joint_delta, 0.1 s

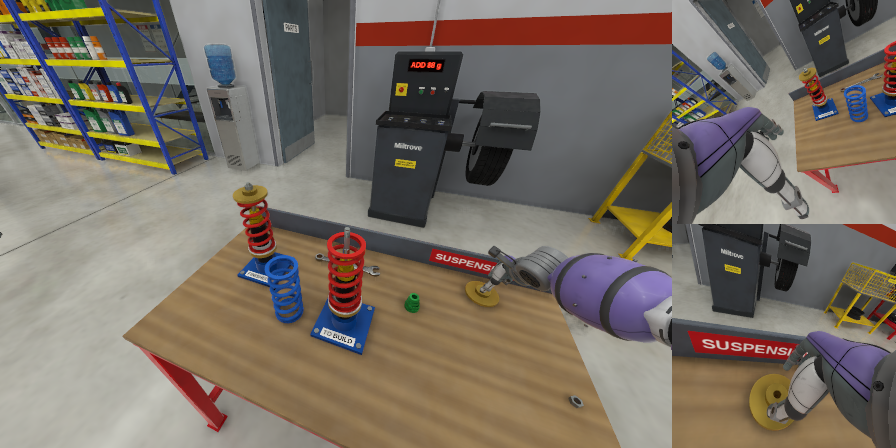R joints 89 52 -87 58 -129 34 -101, 645 -437 66, 20 21 -96, 73 -68 0, 38, tips 15 10 124, 15 83 125, 6 43 74, -10 40 66. L joints -20 76 88 122 91 -94 18, 348 425 426, 0 0 -100, -100 0 0, 96, tips 15 12 123, 21 -106 124, 4 -106 125, -13 -107 122. Torso joints 425. Base. Head 0 36. Camera 176 0 603, 81 0 -58, 0 -100 0

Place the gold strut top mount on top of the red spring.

R486480499464503478494494t500502500i500498500m499500500r500500501 B500500500 E500500
